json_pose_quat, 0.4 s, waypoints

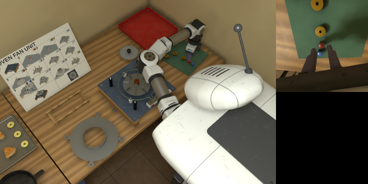R 602 -469 60, 0 0 -100, 35 -94 0, 27. Base. Camera -26 486 1311, 42 -37 -83, -66 -75 0
{"arm": {"position": [0.602, -0.469, 0.060], "rotation": [0.002, -0.984, -0.179, 0.000], "gripper": 0.027}, "base": [0.000, 0.000, 0.000]}

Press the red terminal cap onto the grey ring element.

{"arm": {"position": [0.603, -0.469, 0.053], "rotation": [0.000, -0.984, -0.180, -0.001]}}
